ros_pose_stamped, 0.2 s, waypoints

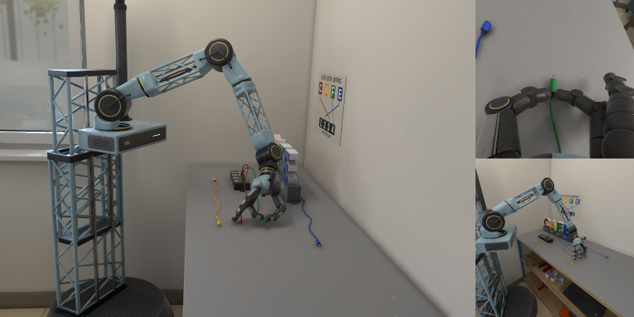R 788 -40 29, 23 -66 -72, -88 -45 13, 6, tips 0 -18 159, 30 99 175, 0 10 160, -30 106 171. Base. Camera 1334 -1477 630, -41 88 -24, 90 43 4
pose: {position: {x: 0.7877, y: -0.0395, z: 0.0292}, orientation: {x: 0.803, y: -0.462, z: 0.284, w: 0.247}}
gripper: {position: 0.0056}
thumb: {thumb_x: 0.0000, thumb_y: -0.0184, thumb_z: 0.1588}
index: {index_x: 0.0303, index_y: 0.0985, index_z: 0.1751}
middle: {middle_x: 0.0000, middle_y: 0.0105, middle_z: 0.1602}
ring: {ring_x: -0.0303, ring_y: 0.1055, ring_z: 0.1712}
base: {forward: 0.0000, left: 0.0000, turn_left: 0.000}

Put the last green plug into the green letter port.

pose: {position: {x: 0.7788, y: -0.0194, z: 0.0492}, orientation: {x: 0.815, y: -0.438, z: 0.290, w: 0.243}}
gripper: {position: 0.0000}
thumb: {thumb_x: 0.0000, thumb_y: -0.0089, thumb_z: 0.1528}
index: {index_x: 0.0303, index_y: 0.0949, index_z: 0.1769}
middle: {middle_x: 0.0000, middle_y: -0.0025, middle_z: 0.1527}
ring: {ring_x: -0.0303, ring_y: 0.0985, ring_z: 0.1756}
base: {forward: 0.0001, left: 0.0000, turn_left: 0.000}
